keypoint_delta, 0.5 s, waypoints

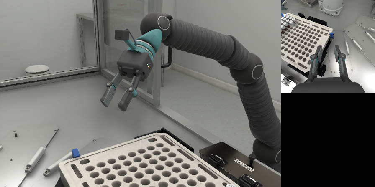R -59 253 599, -42 61 -67, -85 0 53, 36. Camera 1240, 0 36 93, 100 0 0

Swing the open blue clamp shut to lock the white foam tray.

done
